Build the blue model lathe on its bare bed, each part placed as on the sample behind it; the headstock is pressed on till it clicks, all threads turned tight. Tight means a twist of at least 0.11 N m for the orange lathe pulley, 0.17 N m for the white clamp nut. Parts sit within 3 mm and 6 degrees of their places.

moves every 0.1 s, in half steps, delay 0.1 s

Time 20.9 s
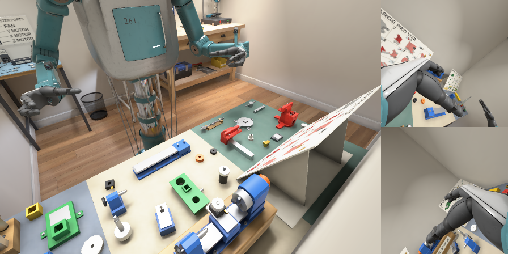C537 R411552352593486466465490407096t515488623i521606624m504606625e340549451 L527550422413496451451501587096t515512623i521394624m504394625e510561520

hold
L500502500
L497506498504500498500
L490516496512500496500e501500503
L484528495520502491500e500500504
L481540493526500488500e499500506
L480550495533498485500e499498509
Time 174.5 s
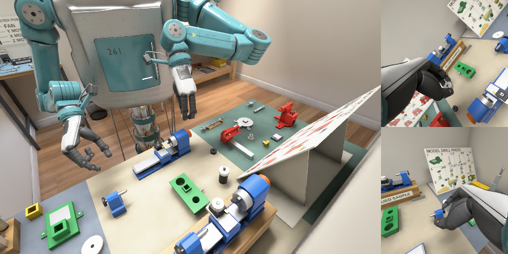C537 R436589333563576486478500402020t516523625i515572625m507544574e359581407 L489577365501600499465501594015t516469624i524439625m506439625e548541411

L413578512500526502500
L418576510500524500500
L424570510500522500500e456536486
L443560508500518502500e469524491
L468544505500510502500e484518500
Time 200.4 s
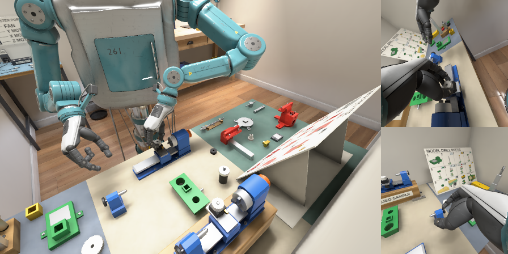C537 R436589333563576486478500402020t516523625i515572625m507544574e359581407 L468604368501600500573499569015t514467624i525437626m506437625e550539411

L500500502502584502500
L500500502502576502500t502492498i499505499m500504499e483408439
L500500500500564500500t501499500i500501500m500501500
L500500498500546500500t501501500i501499500m500499500
L500500500500526500500t500501500i500499500
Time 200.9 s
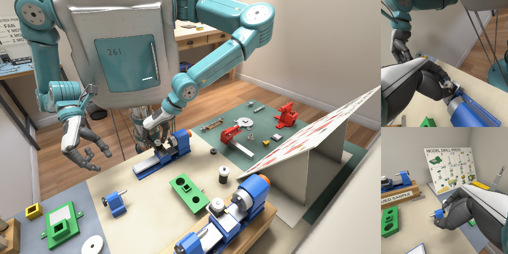C537 R436589333563576486478500402020t516523625i515572625m507544574e359581407 L468604368500600500597500522018t514469624i525436626m506436625e547520399

L502500500500502500500t500499500i500501500m500500499
L502500502502476500500t500500499i500500499m500499500
L497500503502454500500t500503500i500497500m500496500
L497502505500438498500i500496500e527574553
L500500500500426500500i500497500m500497500
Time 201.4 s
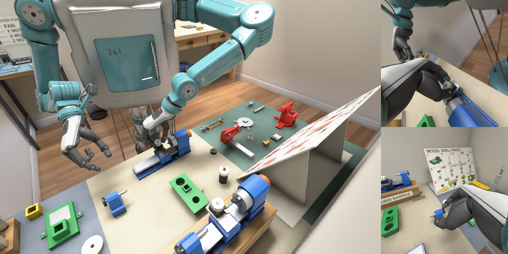C537 R436589333563576486478500402020t516523625i515572625m507544574e359581407 L467604369501600501589499545024t514471624i525433626m506432625e549526404

L503500497498414500500m500501500
L501498496498404500500t500502500m500501500
L498498498498398500500t501502500i499500500e465586521
L498498500498396500500
L498500500498398498500
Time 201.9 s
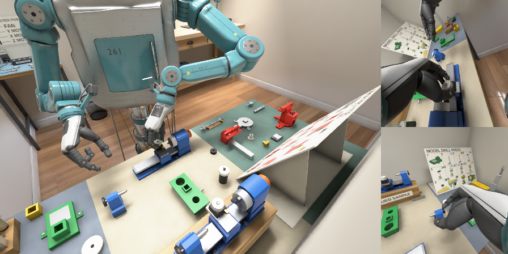C537 R436589333563576486478500402020t516523625i515572625m507544574e359581407 L468604368500600501525499597027t515474624i524432626m506433625e544549413

L498500500500398498500t500499500i500502500e415570485
L498500500500412498500t500496500i500505500m500504500
L496500501498432498500i500506500
L498502502500460498500t500496500m500504500
L500500500500484498500t500499500i500501499m500499500
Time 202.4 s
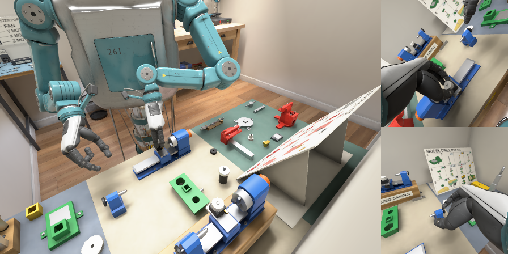C537 R436589333563576486478500402020t516523625i515572625m507544574e359581407 L467604368500600500458500591019t515470624i524436626m506436625e527563411

L500500500t500495499i499503499m500501500
L500502500500500500500t501493498i499504499m500502499
Lt501492498i499505499m500504499
L500500500t501492498i499506499
Lt501491498i499507498m500504499
L500500500500506500500
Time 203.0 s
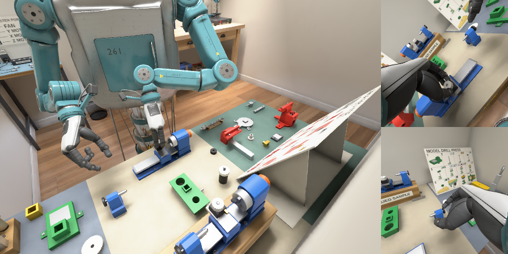C537 R436589333563576486478500402020t516523625i515572625m507544574e359581407 L467604368500600501457500590017t515469624i524437626m506437625e527563411

L500500502500524500500
L502502502500548500500t501490497e549468503
L502502500500574500500
L502500500500594500500t501489497i499507498m500504499
L502500502502602502500t501488496i499508497m500505498e581426512
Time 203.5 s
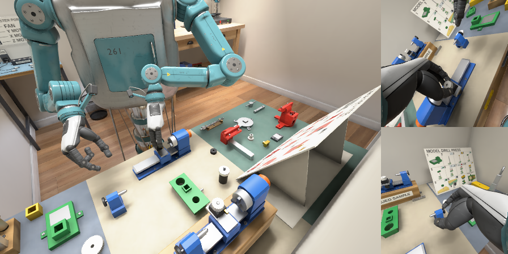C537 R436589333563576486478500402020t516523625i515572625m507544574e359581407 L467604368501600500496500600016t515468624i524437625m506438625e540554412

L502500502502604502500t501486496i499509498
L502502500502604502500
L502502502502600502500i498509497e530410474
L500500502502588502500t500488496i498509497
L500500502502578502500
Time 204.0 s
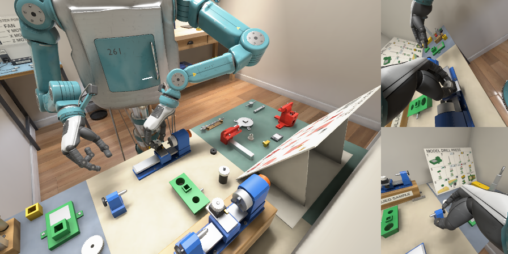C537 R436589333563576486478500402020t516523625i515572625m507544574e359581407 L468604368500600500581500559015t515467624i524437626m506437625e551532408

L500500502502570502500t501494499i499505499m500503499
L502500500500560500500t501499500i501500500m500501500
L502500500500544500500t501501500i500499500m500499500
L502500500500524500500t501501500i500498500m500498500
L500500500500500500500t500499500i499500500m500500499
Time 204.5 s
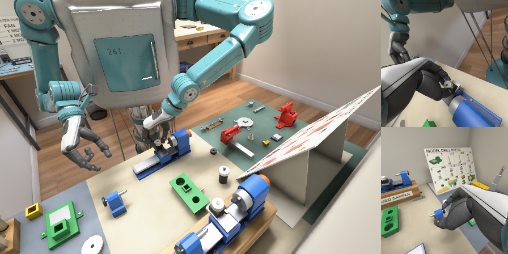C537 R436589333563576486478500402020t516523625i515572625m507544574e359581407 L468604368500600500598500519018t515469624i525436626m506435625e546519398

L500500502500474498500t500500499i500499500m500500499e508504508
L497500503502454500500t500503500i500497500m500497500e523544534
L497500503500438500500t500504500e532586560
L502500500500426500500
L503500497498416500500t500502500m500501500
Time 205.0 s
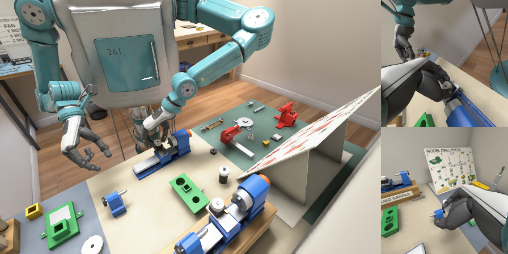C537 R436589333563576486478500402020t516523625i515572625m507544574e359581407 L467604369500600501586499550025t515472624i524432626m506432625e551532408

L501500496498406500500m500501500
L498500498498398500500e464586523
L498498500498396500500
L496498499498398500500
L496500499500400498500i500503499e417572486
